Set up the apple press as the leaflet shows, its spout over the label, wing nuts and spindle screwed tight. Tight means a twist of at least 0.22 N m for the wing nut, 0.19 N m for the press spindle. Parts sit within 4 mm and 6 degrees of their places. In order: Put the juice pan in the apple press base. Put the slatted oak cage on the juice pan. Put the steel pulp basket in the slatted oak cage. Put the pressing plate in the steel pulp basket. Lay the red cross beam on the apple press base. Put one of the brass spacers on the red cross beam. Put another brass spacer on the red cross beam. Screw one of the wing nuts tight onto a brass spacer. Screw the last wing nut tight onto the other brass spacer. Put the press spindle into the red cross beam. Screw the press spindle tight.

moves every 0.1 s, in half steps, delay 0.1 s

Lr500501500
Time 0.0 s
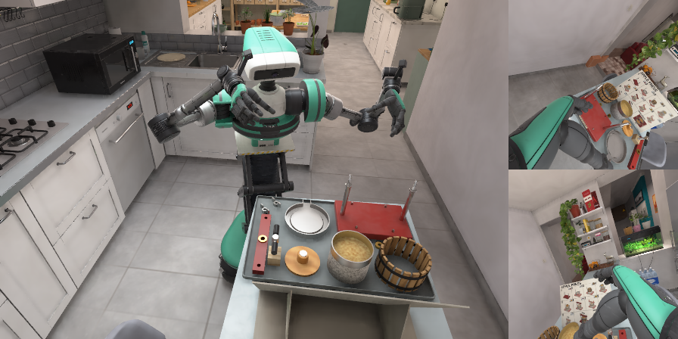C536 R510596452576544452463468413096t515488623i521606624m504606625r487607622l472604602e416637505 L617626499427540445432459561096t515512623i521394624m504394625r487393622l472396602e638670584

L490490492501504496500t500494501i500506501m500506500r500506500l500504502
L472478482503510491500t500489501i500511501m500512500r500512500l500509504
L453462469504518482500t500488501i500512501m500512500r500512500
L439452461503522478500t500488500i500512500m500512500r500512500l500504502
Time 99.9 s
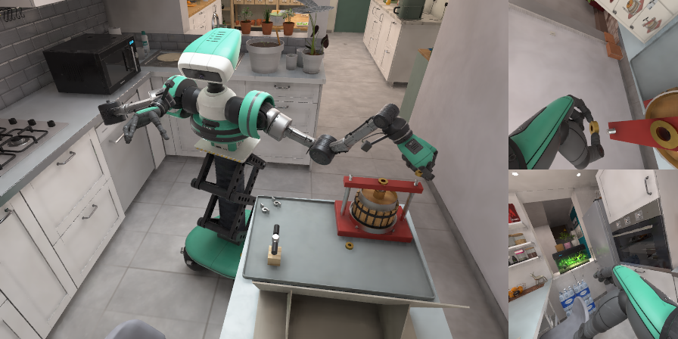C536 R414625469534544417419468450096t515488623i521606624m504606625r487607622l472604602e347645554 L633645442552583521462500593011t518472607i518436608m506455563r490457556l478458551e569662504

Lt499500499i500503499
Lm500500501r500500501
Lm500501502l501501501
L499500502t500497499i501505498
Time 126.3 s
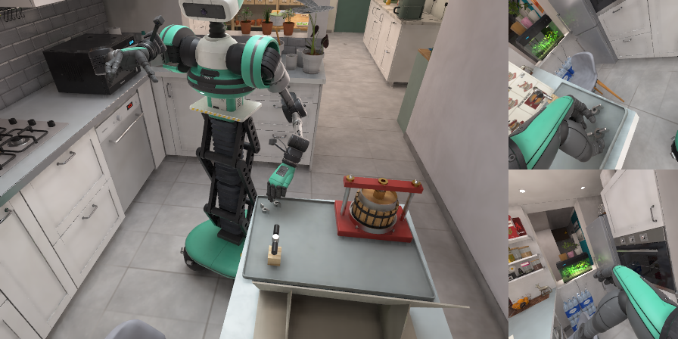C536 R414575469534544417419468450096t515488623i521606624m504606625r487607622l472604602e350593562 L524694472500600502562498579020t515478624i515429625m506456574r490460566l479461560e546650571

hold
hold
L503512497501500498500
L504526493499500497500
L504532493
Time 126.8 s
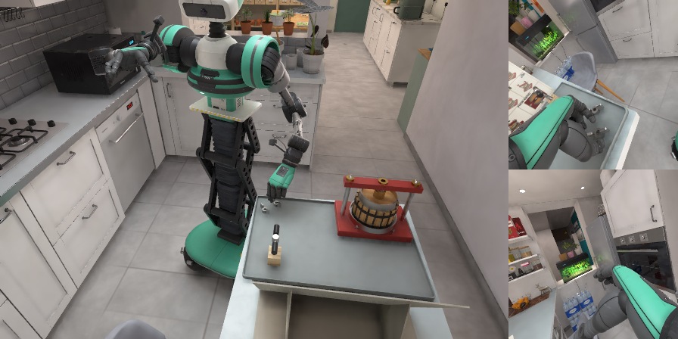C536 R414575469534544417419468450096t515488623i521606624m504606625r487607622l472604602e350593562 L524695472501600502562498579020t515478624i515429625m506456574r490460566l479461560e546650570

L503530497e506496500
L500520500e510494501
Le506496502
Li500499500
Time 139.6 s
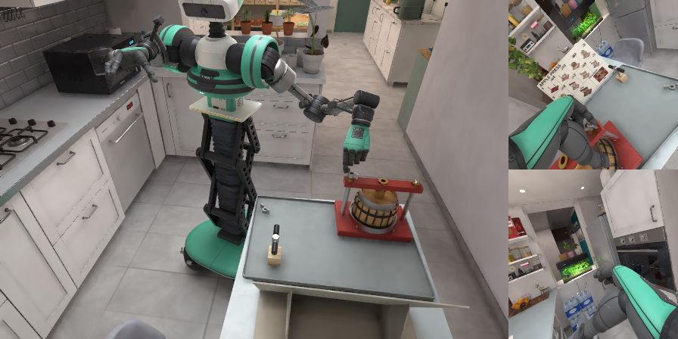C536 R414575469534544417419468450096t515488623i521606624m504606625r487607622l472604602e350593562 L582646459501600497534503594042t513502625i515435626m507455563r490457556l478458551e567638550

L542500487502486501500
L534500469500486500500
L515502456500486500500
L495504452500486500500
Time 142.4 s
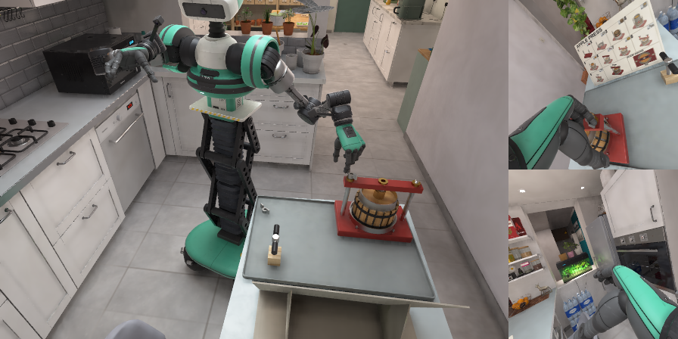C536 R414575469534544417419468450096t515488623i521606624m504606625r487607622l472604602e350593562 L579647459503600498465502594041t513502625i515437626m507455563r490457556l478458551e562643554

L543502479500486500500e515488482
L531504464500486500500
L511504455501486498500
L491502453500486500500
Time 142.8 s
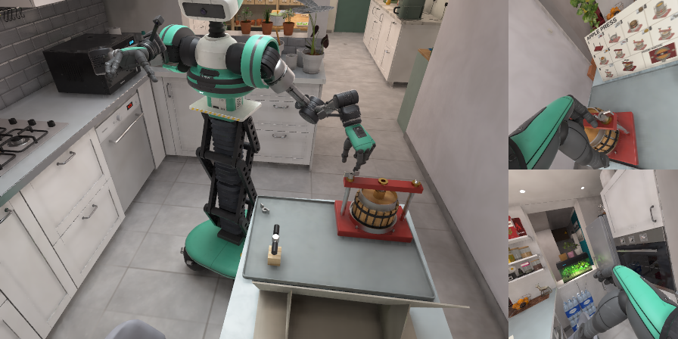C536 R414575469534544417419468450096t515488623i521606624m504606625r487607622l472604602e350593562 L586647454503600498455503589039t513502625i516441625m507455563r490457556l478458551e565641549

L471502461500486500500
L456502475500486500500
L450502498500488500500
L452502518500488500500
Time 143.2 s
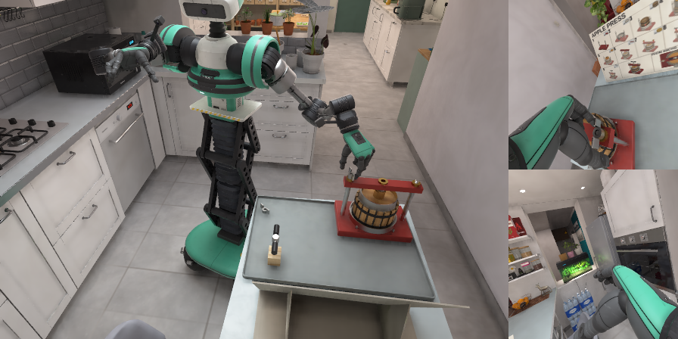C536 R415575468534544417419468450096t515488623i521606624m504606625r487607622l472604602e350593562 L579648448503600499446502584041t513502625i515437626m507455563r490457556l478458551e565640544

L467502535500486500500
L487502544500486500500
L511504542502486501500e495506532
L525506532502488501500
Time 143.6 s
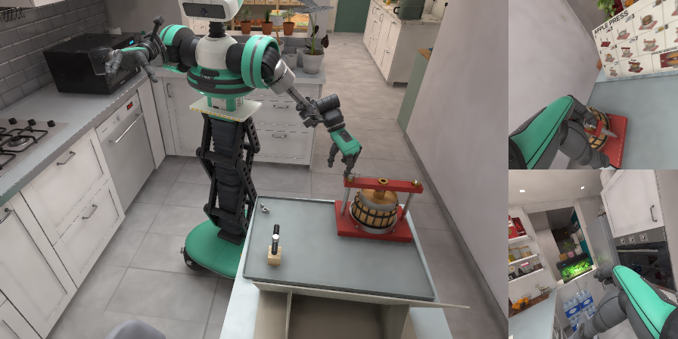C536 R414575468534544417419468450096t515488623i521606624m504606625r487607622l472604602e350593562 L575648455504600499439503579042t513502625i515435626m507455563r490457556l478458551e563643549

L521504520
L514502509
hold
Li499498500
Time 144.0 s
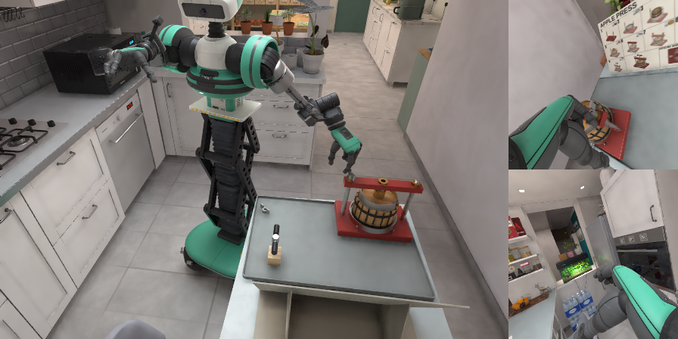C536 R414575468534544417419468450096t515488623i521606624m504606625r487607622l472604602e350593562 L577649458504600500436503577039t513502625i517441625m507455563r490457556l478458551e563643551

L509498505500496500500t502499500i498485500m500502511r500503510l501503509
L509482503t502494500
L513464500t502490500
L525462483500494500500t501490500i498488501l500500502
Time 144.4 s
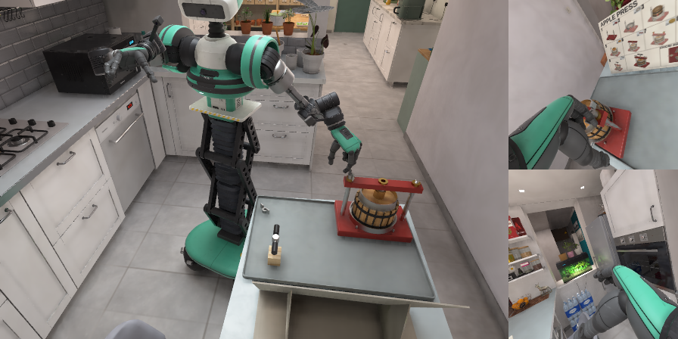C536 R414575469534544417419468450096t515488623i521606624m504606625r487607622l472604602e350593562 L577646458504600500436503576037t514498625i517436624m507457573r490460565l479461559e563642549

L534478467500490500500t500489500
L536502462500490500500t500488500
L526522467500492500500t500498500i500501500
L513530481t501495499i501508499m500500498r500499498l500500498
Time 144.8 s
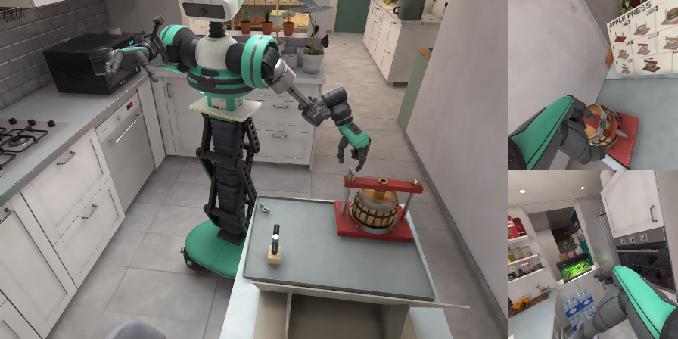C536 R415575468534544417419468450096t515488623i521606624m504606625r487607622l472604602e350593562 L583644452503600501431502573027t515484625i515427625m507457574r490460566l479461560e566640542

L502528494t500498499i500501500m500500501r501500500l501500500
L497516501t500496500i500496501l500500501
Lr500500501l500500501
hold
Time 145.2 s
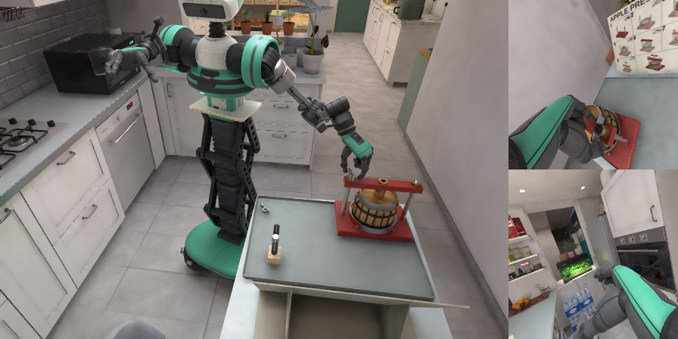C536 R414575469534544417419468450096t515488623i521606624m504606625r487607622l472604602e350593562 L584649451503600500430502572024t515481624i515427626m507457574r491460566l479461560e565641543

L502502501
Lt501492500i503507499
Lt500491500i503503500
Lt502483497i503507499
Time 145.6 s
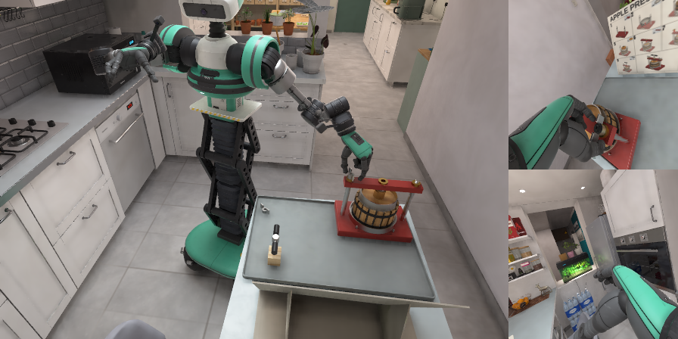C536 R415575468534544417419468450096t515488623i521606624m504606625r487607622l472604602e350593562 L584649451503600500430502572018t516477625i517430625m507457575r490460566l479461560e565641544

Lt501483495i502507498
Lt500482494i502508498
Lt499482493i502507498
Lt498482493i501507498
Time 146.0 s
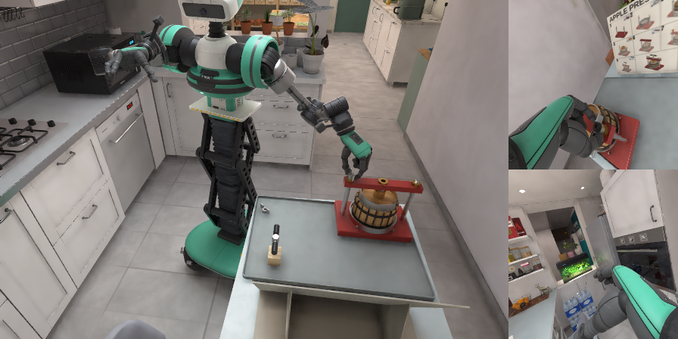C536 R414575469534544417419468450096t515488623i521606624m504606625r487607622l472604602e350593562 L583649451503600500431502572006t518467623i520436624m507457575r490460566l479461560e565641544

Li501507498
hold
hold
L501496492498514499500t498499501i497504499
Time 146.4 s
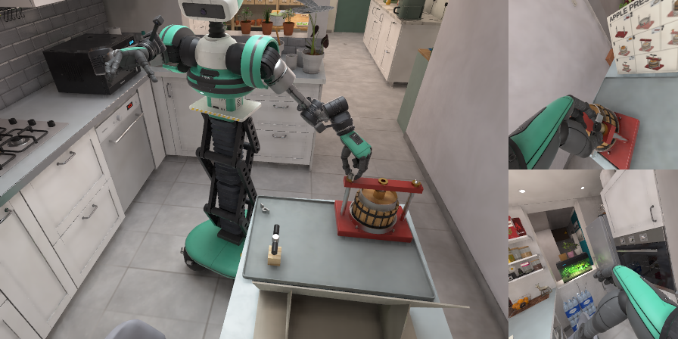C536 R414575469534544417419468450096t515488623i521606624m504606625r487607622l472604602e350593562 L583649451503600500430502572005t517467623i522436624m507457575r490460566l479461560e565641544

L498496489498528499500t499487496i495509497m500500497r500500498l500500498e508492509
L499496489500536500500t502474489i498520492r500500497l501500497
L502496494500536500500t504467485i501522490m500500497r500500497
L501496496498536499500t504466485i503523490m500500497r500500497l501499497
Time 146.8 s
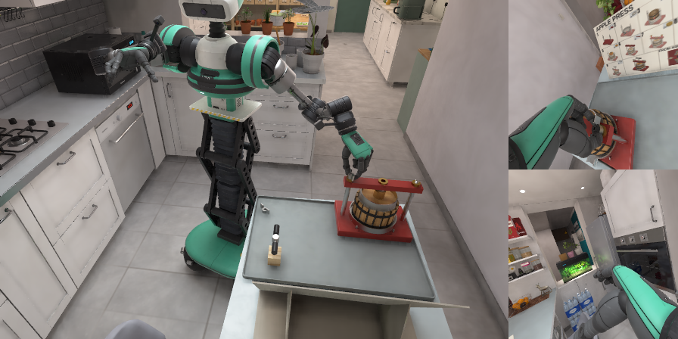C536 R414575469534544417419468450096t515488623i521606624m504606625r487607622l472604602e350593562 L583649450503600500451502587005t518468623i517438623m507457571r490460563l479461557e566640546

L501496496498538499500t502467485m500500497r500500497
L502496494498538499500m500500497r500500497l500500498
L500498494498538499500t500468485m500500497r500500497l500500498
L497496495498538499500t499468486m500500497l500500498
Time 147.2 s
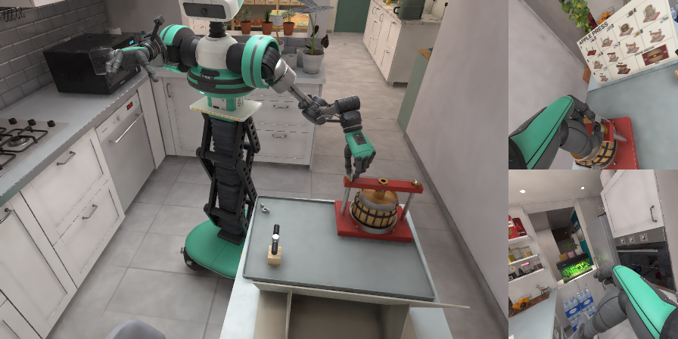C536 R415575469534544417419468450096t515488623i521606624m504606625r487607622l472604602e350593562 L583649450503600498475502597005t520467624i520438624m507457567r490460559l479460554e566639548

L497498495500538500500
L497498495499538502500t497469486m500500497r500499498l500499498
L497496495499536502500t497467485i501525489
L496496494498530499500
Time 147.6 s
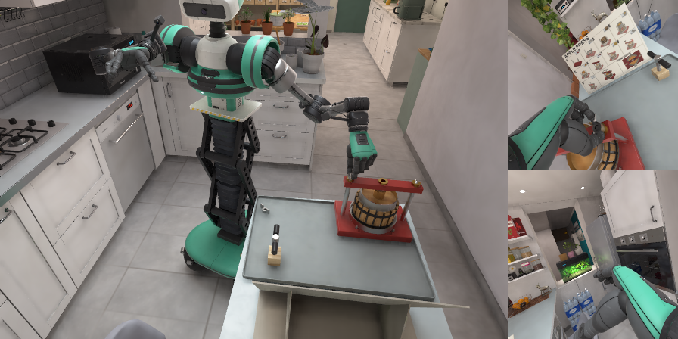C536 R415575469534544417419468450096t515488623i521606624m504606625r487607622l472604602e350593562 L583649450502600498497502600004t520467624i516438624m507457564r490459557l478459552e567638548

L497496495498520499500t496466485i504526489m500499499r500499499l500499499
L499498496498516499500
L500498494500514500500t495467484i505528487m500498499r499498499
L498498493500514500500
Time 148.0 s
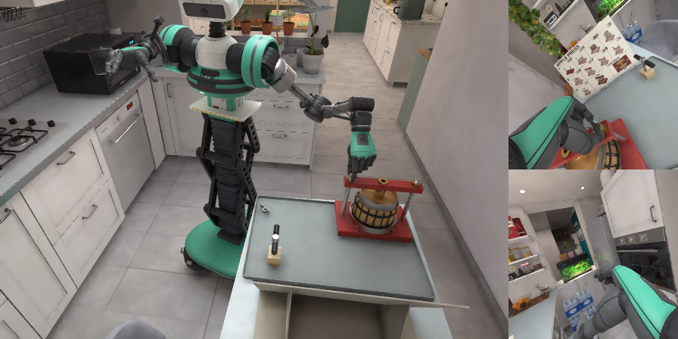C536 R414575469534544417419468450096t515488623i521606624m504606625r487607622l472604602e350593562 L583649450502600498508502600004t522465624i515437624m507455563r490458556l478458551e568637547

L498498493498514499500t492467484i505529487
L497498495498516499500
L497498495500516500500
L497498495500516500500t490466484
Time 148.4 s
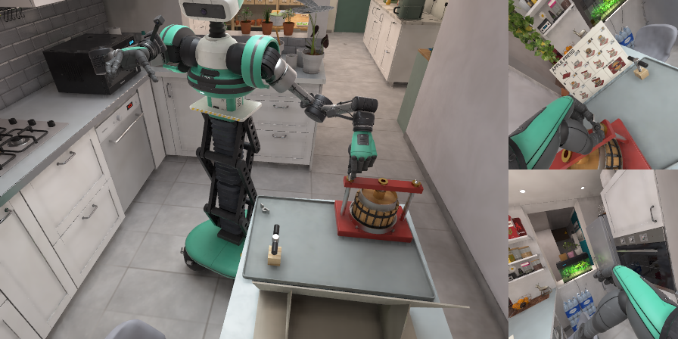C536 R415575469534544417419468450096t515488623i521606624m504606625r487607622l472604602e350593562 L583649450502600498518502598005t522465624i516437624m507455562r490457556l478458551e569636546

L497498495498514499500
L499500497500498500500
Lt489466483i505530486
L499500497
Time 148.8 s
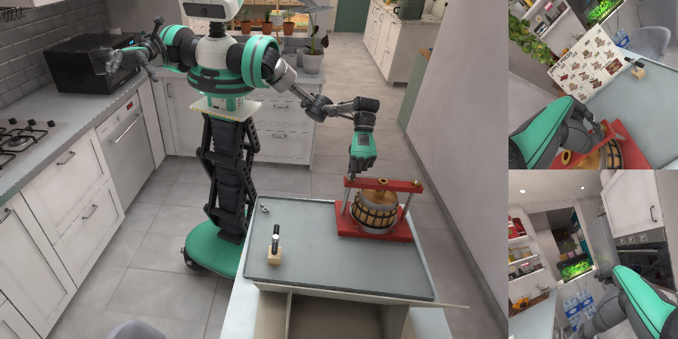C536 R414575469534544417419468450096t515488623i521606624m504606625r487607622l472604602e350593562 L583649450502600498517502599004t520465624i516437624m507455562r490457556l478458551e569636546

Lt489466483
hold
Lt490471486i505527488
Lt495487496i503512497
L501502496t500501500i500499500
hold
Lt499501500i500498500
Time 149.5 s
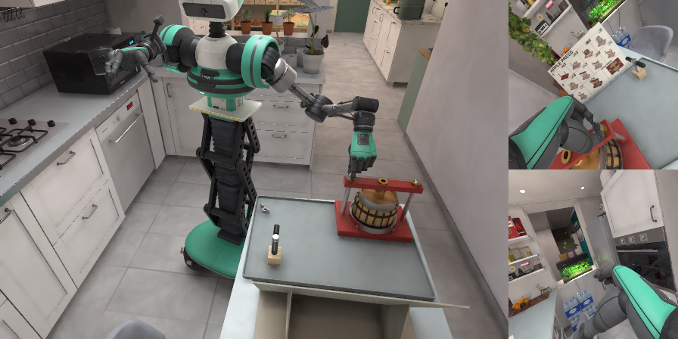C536 R414575469534544417419468450096t515488623i521606624m504606625r487607622l472604602e350593562 L583649450502600498517502599007t522467625i515436625m507455562r490457556l478458551e569636546

L499500497t498501500i500498500
L500498500500502500500t497504499i500495500m500500501
L500496500t494514499i500488500m500501505r500503503l500501501
L500496500t492515499i500487500m500502507r500502506l501502505
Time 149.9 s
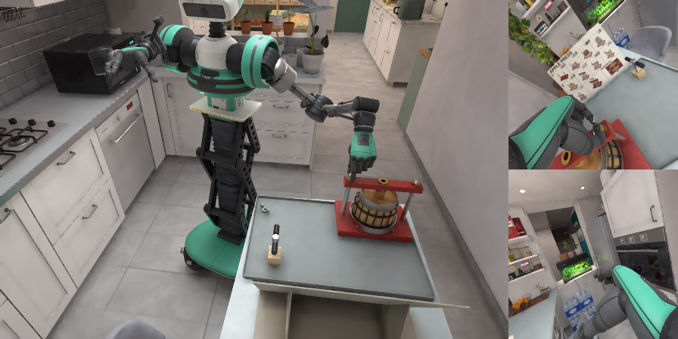C536 R414575469534544417419468450096t515488623i521606624m504606625r487607622l472604602e350593562 L583648450502600498518502598020t520476624i515426625m507455566r490459558l478459552e569636546

L500488500t492513500i500492501m500502508r500501505l500501504
L502478501t493508500i500500501m500500506r500500503l501502503
L502470501t495503500i500505501r500500502l501501504
L500472500t499497500i500505500m500500502r500500502l501501504
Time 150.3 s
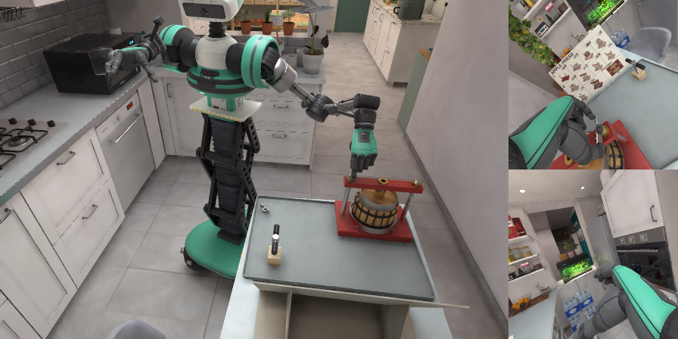C536 R414575469534544417419468450096t515488623i521606624m504606625r487607622l472604602e350593562 L583644450502600498518502598030t512486624i515425626m507456573r490460563l479461557e570635545

L498482499t502494501r500500502
L500492500t503495501r500500502
Li500501500r500500502
Lr500500502
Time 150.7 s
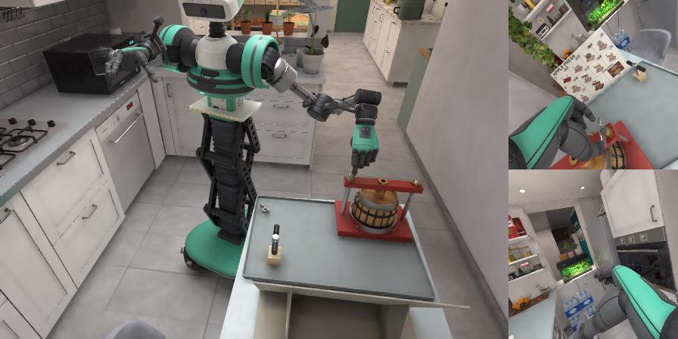C536 R414575469534544417419468450096t515488623i521606624m504606625r487607622l472604602e350593562 L583642450502600498518502598024t515480625i515427625m507457574r490460565l479461559e570634544

L498498499t501498500i500502500
L491484501t500495499i500504499
L478468503t500498500i500501500
L451480509t500499500i500501500
L423508514502500501500
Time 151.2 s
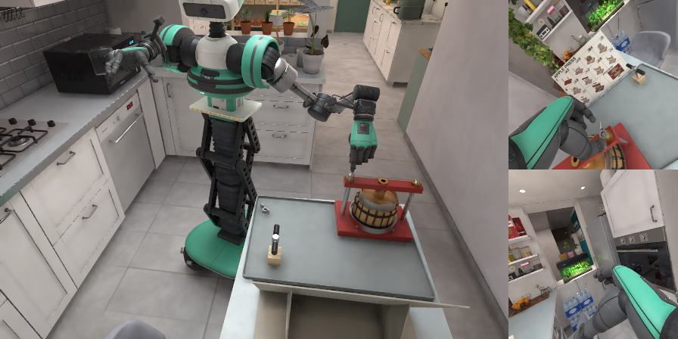C536 R415575469534544417419468450096t515488623i521606624m504606625r487607622l472604602e350593562 L578638450502600498518502598020t515477625i515429625m507457574r490460566l479461559e570634544

L413534515
L411548514
L415558516
L417562514
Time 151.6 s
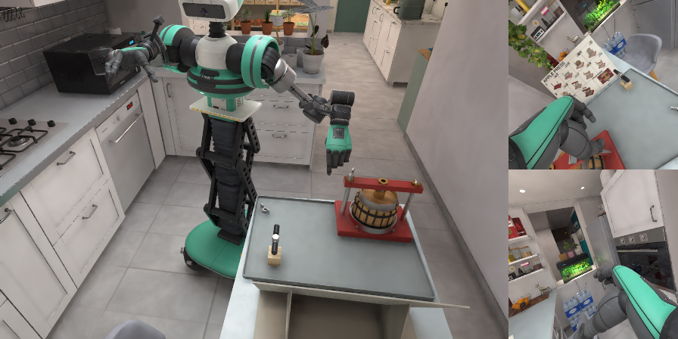C536 R414575469534544417419468450096t515488623i521606624m504606625r487607622l472604602e350593562 L560648453502600499518501598019t515477625i515429625m507457574r490460566l479461559e566640550

L420564513501500503500e478518533
L420564513
L421564516502498501500
L421564516
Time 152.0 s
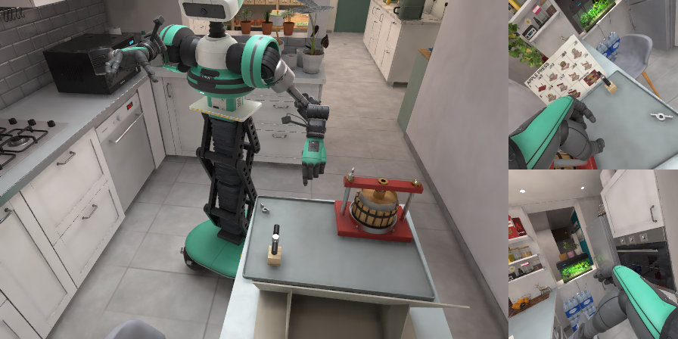C536 R414575469534544417419468450096t515488623i521606624m504606625r487607622l472604602e350593562 L543662456502600500517500598019t515477625i515429625m507457574r490460566l479461559e561644556

L420564513
L422566512
L424566512
L426568513501500503500
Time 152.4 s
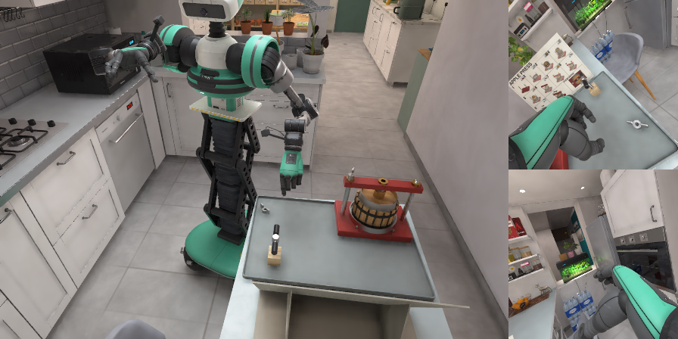C536 R414575469534544417419468450096t515488623i521606624m504606625r487607622l472604602e350593562 L527676459502600500517499599019t515477625i515429625m507457574r490460566l479461559e555648560

L433566511
L444562511
L459550507
L477540505
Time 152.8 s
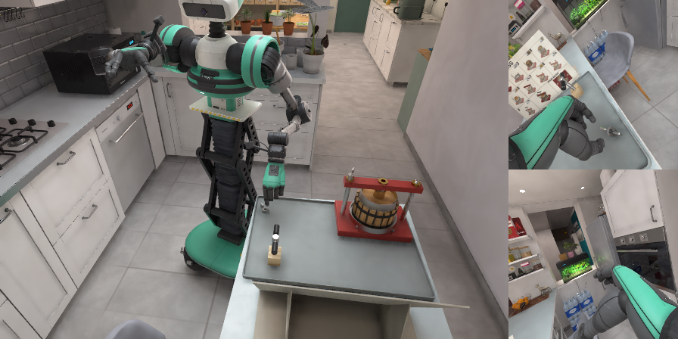C536 R414575469534544417419468450096t515488623i521606624m504606625r487607622l472604602e350593562 L515689461502600501517498599019t515477625i515429625m507457574r490460566l479461559e549651562

L489524502
L497510501
hold
hold
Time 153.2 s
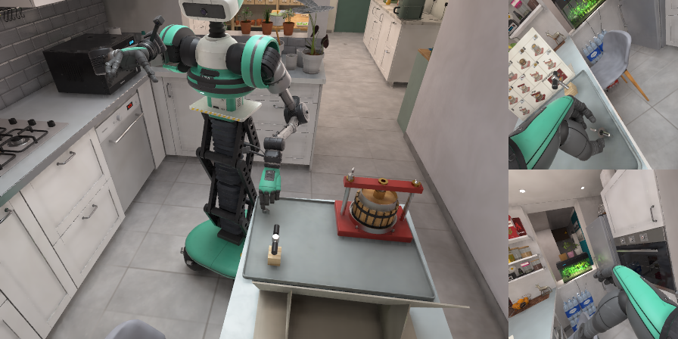C536 R414575469534544417419468450096t515488623i521606624m504606625r487607622l472604602e350593562 L514693462501600501517499599019t515477625i515429625m507457574r490460566l479461559e548652562

L500510500
L500520500
L500528500
L500528500
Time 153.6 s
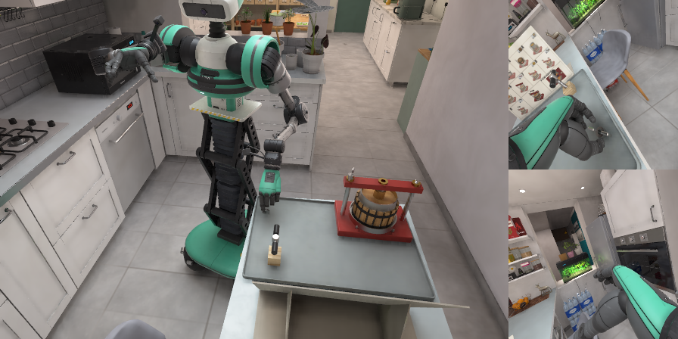C536 R414575469534544417419468450096t515488623i521606624m504606625r487607622l472604602e350593562 L514697462501600501517498599019t515477625i515429625m507457574r490460566l479461559e548652563

L500524500
L500520500
L500512500
hold
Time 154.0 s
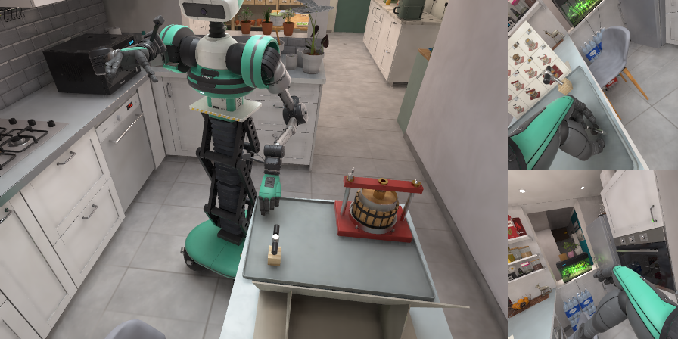C536 R414575469534544417419468450096t515488623i521606624m504606625r487607622l472604602e350593562 L514700462501600501517498599019t515477625i515429625m507457574r490460566l479461559e547652563

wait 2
Lt501497500i500502500
Lt501495500i500504500
Li500504500
Lt500494500i500505500
Lt500494500i500505500
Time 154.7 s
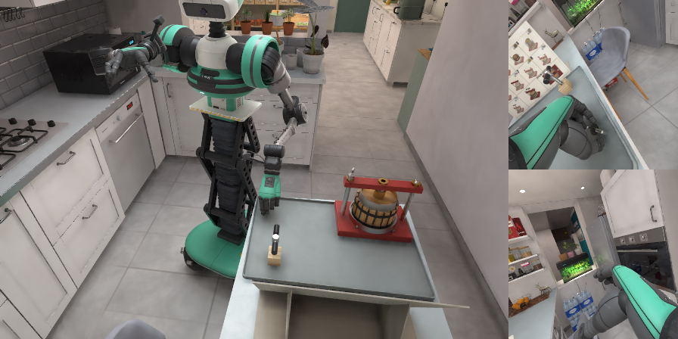C536 R414575469534544417419468450096t515488623i521606624m504606625r487607622l472604602e350593562 L514700462501600501517498599015t515475625i515433625m507457574r490460566l479461559e547652563

Lt500494499i500505500
Lt500493499i500505500
Lt500494499i500505500
Lt500498499i500503499
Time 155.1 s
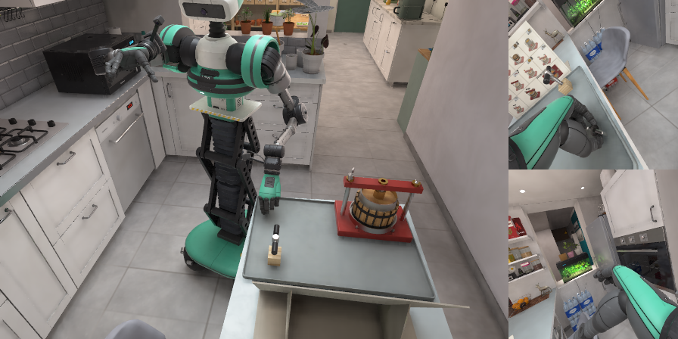C536 R414575469534544417419468450096t515488623i521606624m504606625r487607622l472604602e350593562 L514700461501600501517499599008t515471625i515438626m507457574r490460566l479461559e547652563

Lt501491497i501508497m500500499r500500498l500499499
Lt502485495i503514494m500500497r500500497l501500497
Lt502483495i503516494r500500497l501500497
Lm500500497r500500497l501500497
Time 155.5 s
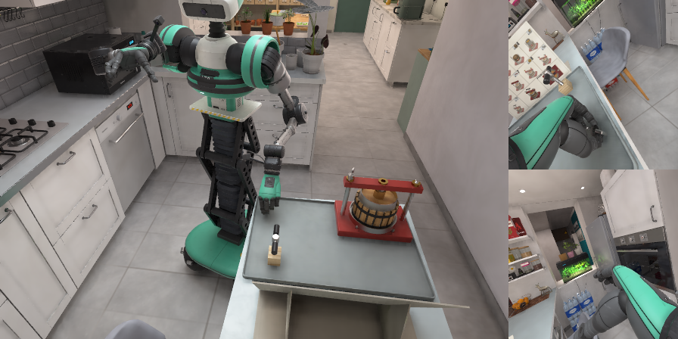C536 R414575469534544417419468450096t515488623i521606624m504606625r487607622l472604602e350593562 L514700461501600501517499599006t515469624i516440625m507457572r490460564l479461557e547652563

Lm500500497r500500497
Lm500500497r500500497l500500498
Lm500500497r500500497l500500498
hold
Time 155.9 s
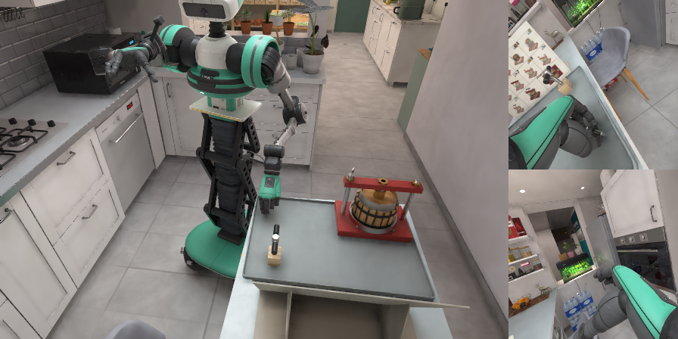C536 R414575469534544417419468450096t515488623i521606624m504606625r487607622l472604602e350593562 L514700461501600501517499599006t515469624i516440625m507456568r490460560l479461554e547652563

L502498501m500500497r500499497l500499498
L502476501
L503448499t501487496i501512496m500500497
L509420499t501492498i500507498m500499498r500499499l500499499
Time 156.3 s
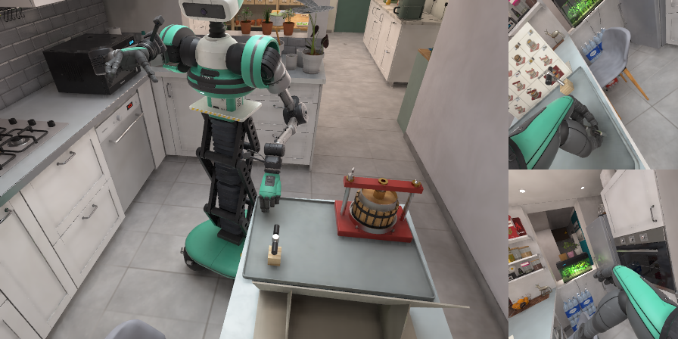C536 R414575469534544417419468450096t515488623i521606624m504606625r487607622l472604602e350593562 L514695461501600501517499599006t515469624i516440625m507456564r490459557l479460552e548652563

L518402498t501494499i500506499
L529398495t501493498i501507498r500498499l500499499
L542402493t501491498i501510497
L556408491501492498500t501489497i502511496
